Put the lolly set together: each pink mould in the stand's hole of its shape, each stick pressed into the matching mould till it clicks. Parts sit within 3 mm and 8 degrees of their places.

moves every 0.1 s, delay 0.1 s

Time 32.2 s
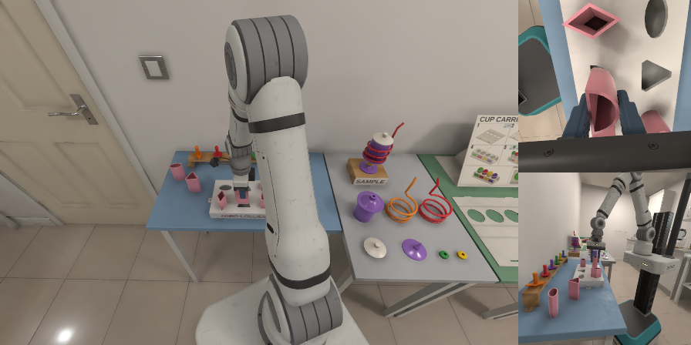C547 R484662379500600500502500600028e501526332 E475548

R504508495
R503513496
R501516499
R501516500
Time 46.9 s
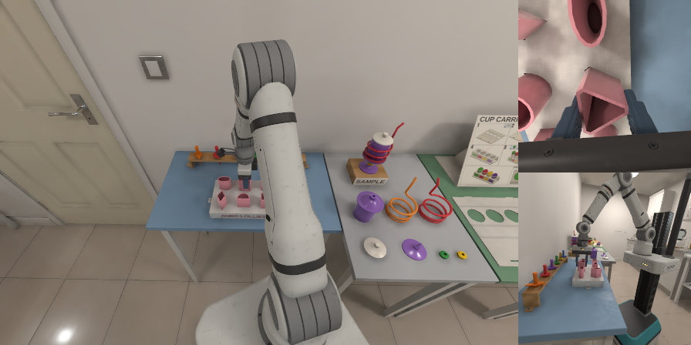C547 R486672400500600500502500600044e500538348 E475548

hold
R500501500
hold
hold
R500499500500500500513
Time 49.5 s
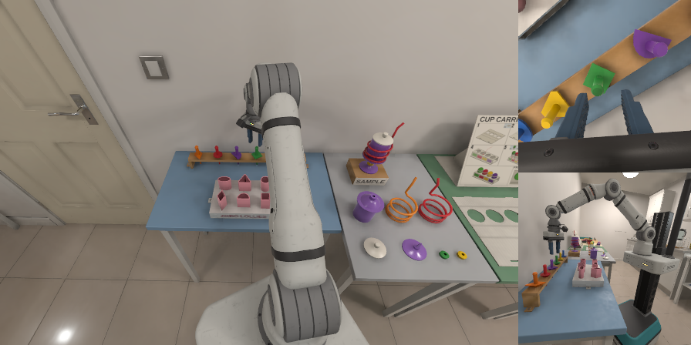C547 R495654441500600500414500551038e507551360 E475548

R500500499
R504504498
R507510497
R506520498
R502527500
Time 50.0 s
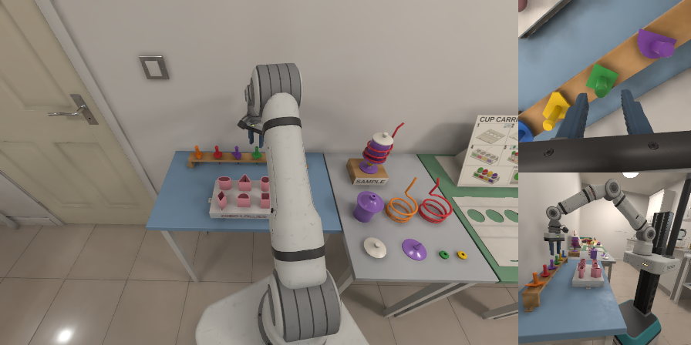C547 R496656440500600500414500551038e507552361 E475548

R500526500
R500518500500500500470
R500510499
R500505500
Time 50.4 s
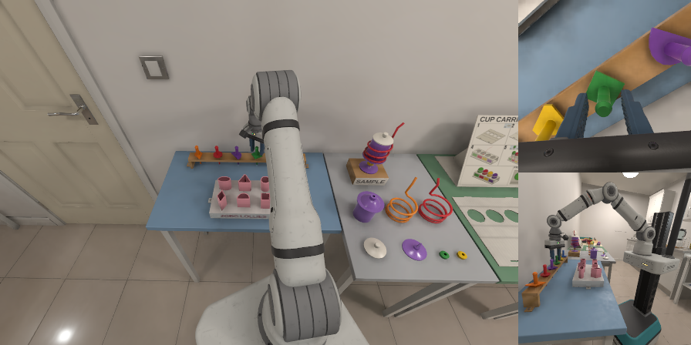C547 R497667440500600500414500551033e507557364 E475548

hold
hold
hold
hold
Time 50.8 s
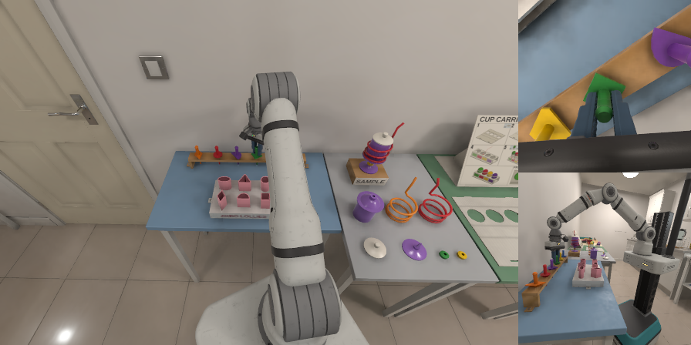C547 R497668440500600500414500551015e507557365 E475548

R500492499
R500482499
R500467500
R501458499500498500500
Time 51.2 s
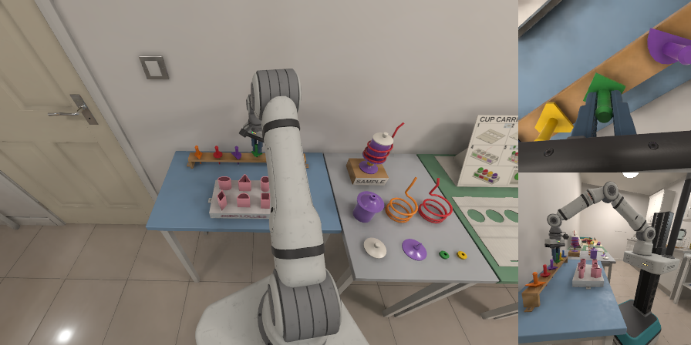C547 R497663440500600500414500551015e507555363 E475548

R502458490500492500500
R503465478500485500500
R505476465500481500500
R506485456500479499500
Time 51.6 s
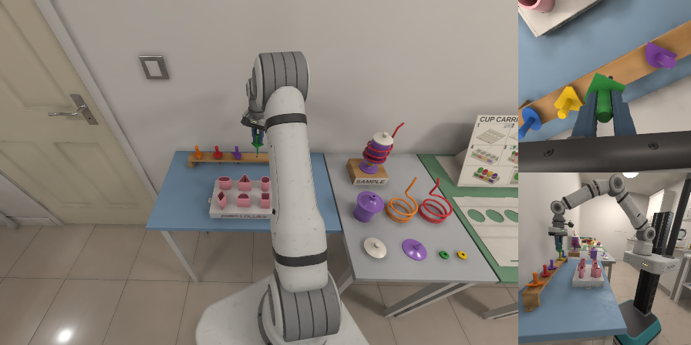C547 R498646434500600501407500537015e509544355 E475548

R507492452499478499500
R507496450499478500500
R508499450499478500500
R508499450499478500500
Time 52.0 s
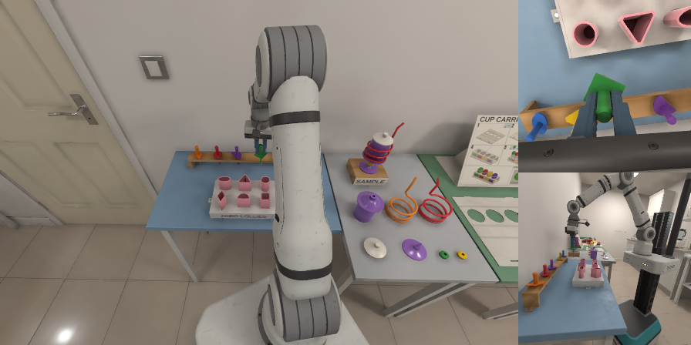C547 R501643410500600501400500500015e511528337 E475548

R507500451500478500500
R507500451500478500500
R507501451499478500500
R506501454499480499500
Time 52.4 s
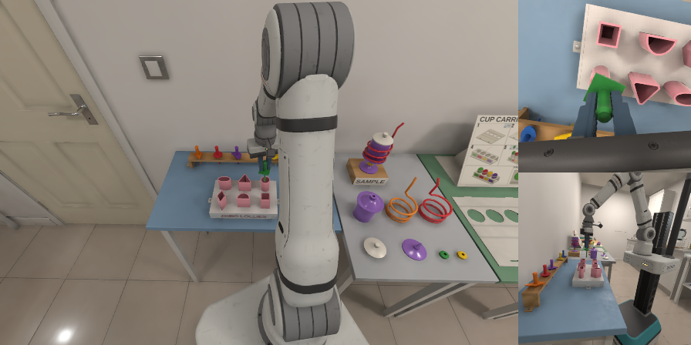C547 R504644391500600501404500471015e513521326 E475548

R505502465499485499500
R503503478499490500500
R502503490500495500500
R501501497500498500500
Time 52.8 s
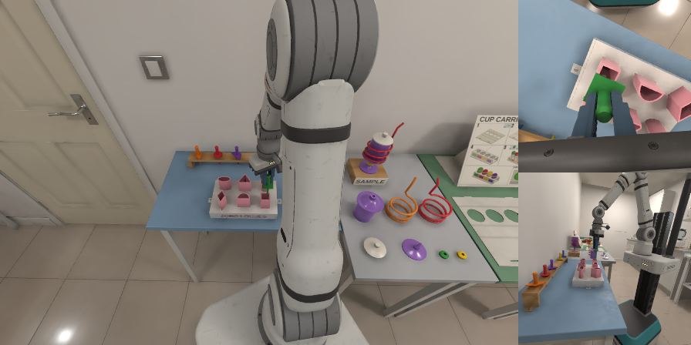C547 R506645377500600500412500452015e514517316 E475548

hold
R500499501
R499500501
R497506501
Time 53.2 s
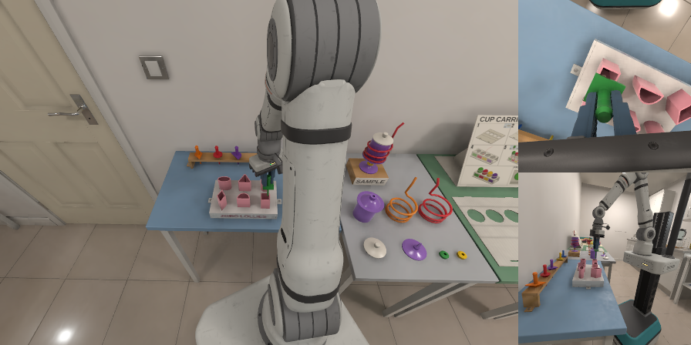C547 R506645377500600500413500451015e514517316 E475548

R496514502
R496524503
R497530502500499500500
R498528501
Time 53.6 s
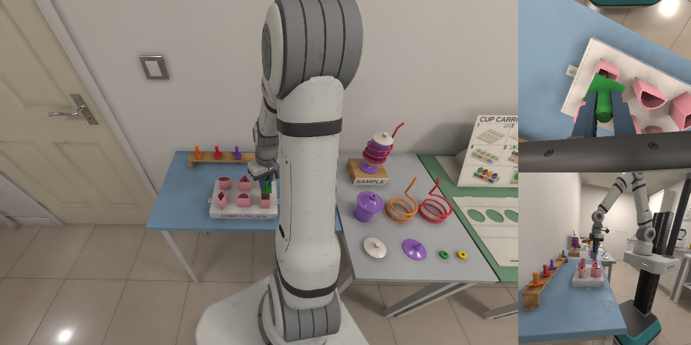C547 R504654378500600500413500451015e512521325 E475548

R499523500
R500516499
R500511500
R500508500
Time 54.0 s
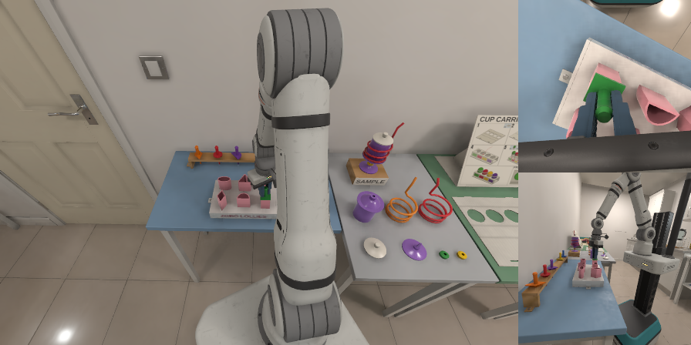C547 R504662378500600500413500450015e511524331 E475548

R500507500
R500505499
R500503499
hold
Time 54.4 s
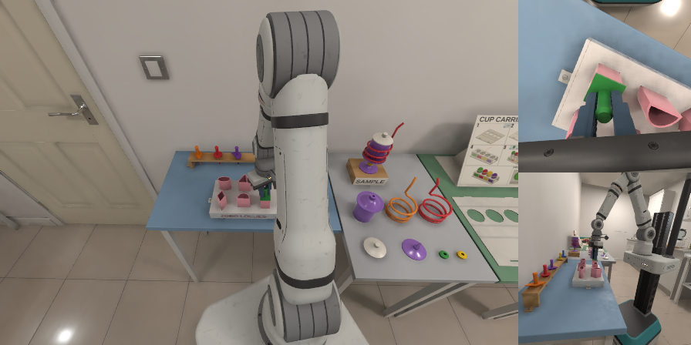C547 R504663379500600500413500450015e511524332 E475548

hold
R500502500500500500517
R500501500
hold
R500497499
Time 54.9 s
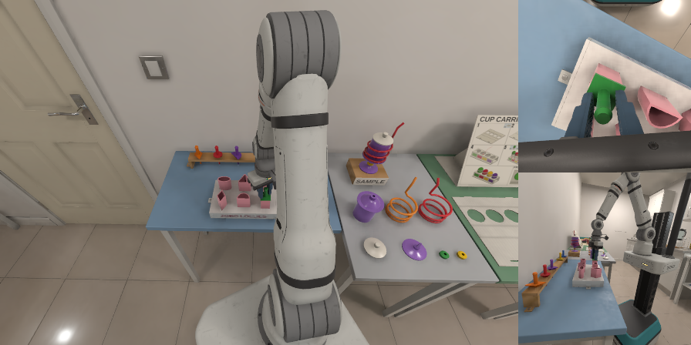C547 R504663378500600500413500450029e511524332 E475548

R500490499
R500483500
R501471502
R503463505500500500506
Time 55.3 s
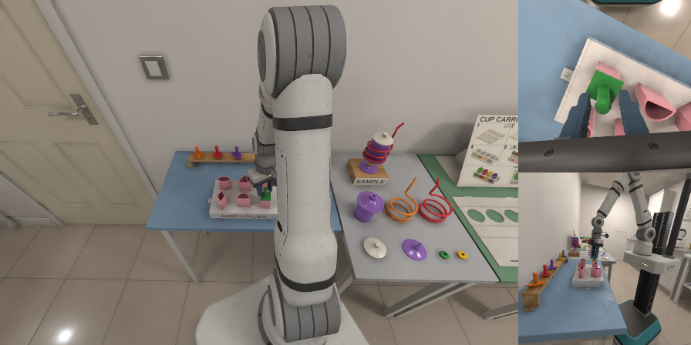C547 R504658378500600500413500450032e511523328 E475548

R511469517
R520483531
R526494541499501500500
R528499544
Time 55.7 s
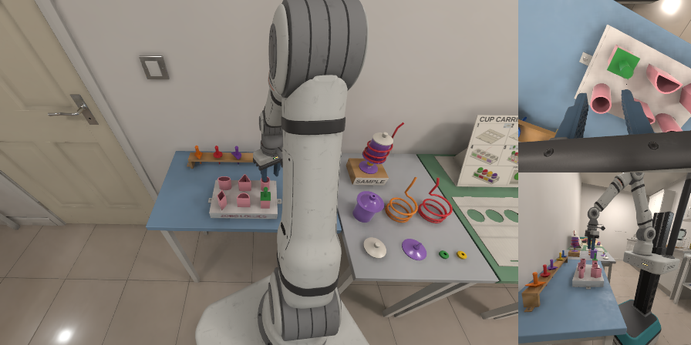C547 R512646390500600500413500451038e516521326 E475548

R528501544
R528502545
R528503545
R528503545
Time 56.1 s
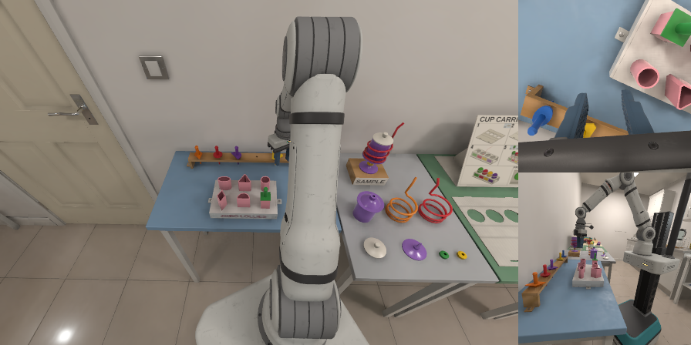C547 R524647410500600500413500451038e521529339 E475548

R528504545
R528506545
R527509543
R526511540
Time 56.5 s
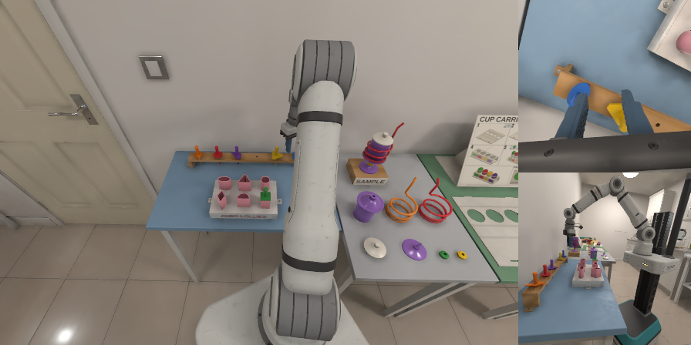C547 R535649427500600500413500451038e526538349 E475548

R518513529
R511513517
R504507507
R501502502
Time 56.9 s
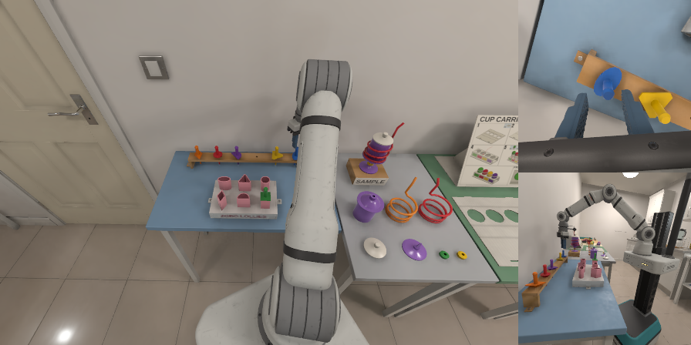C547 R542654438500600500413500451038e530549359 E475548

hold
hold
R495504501
R492510502
R494520502
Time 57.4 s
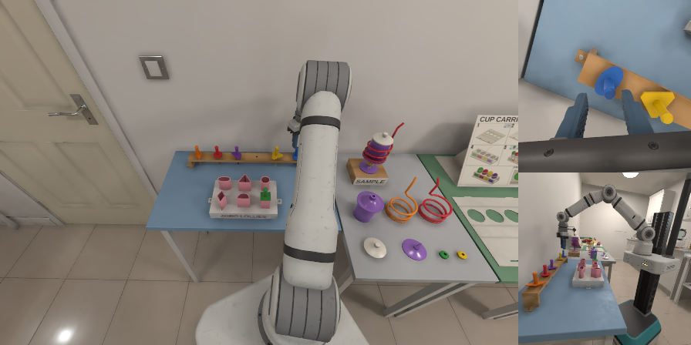C547 R540656439500600500413500451038e529551360 E475548

R498527501
R500525500
R500518499500500500470
R500510499
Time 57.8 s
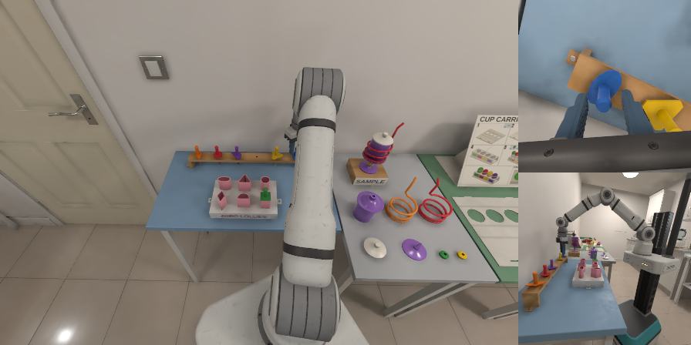C547 R539665439500600500413500451038e529555363 E475548

R500506500
hold
hold
hold
